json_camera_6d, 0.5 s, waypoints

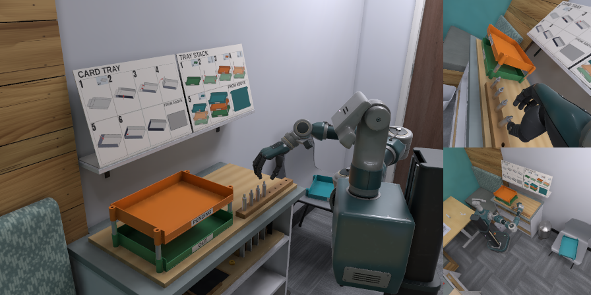R 169 107 1477, -20 93 31, -96 -11 -27, 34, tips 15 22 124, 21 72 126, 4 71 125, -13 72 122, -27 74 109. Base. Camera 1566, 0 -93 -36
{"arm": {"position": [0.169, 0.107, 1.477], "rotation": [0.217, 0.351, -0.911, -0.956, -0.112, -0.271], "gripper": 0.034, "thumb": [0.015, 0.022, 0.124], "index": [0.021, 0.072, 0.126], "middle": [0.004, 0.071, 0.125], "ring": [-0.013, 0.072, 0.122], "little": [-0.027, 0.074, 0.109]}, "base": [0.000, 0.000, 0.000]}

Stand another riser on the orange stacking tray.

{"arm": {"position": [0.168, 0.114, 1.480], "rotation": [0.213, 0.359, -0.909, -0.957, -0.112, -0.268], "gripper": 0.034, "thumb": [0.015, 0.023, 0.124], "index": [0.021, 0.072, 0.126], "middle": [0.004, 0.071, 0.125], "ring": [-0.013, 0.072, 0.122], "little": [-0.028, 0.074, 0.109]}, "base": [0.000, 0.000, 0.000]}
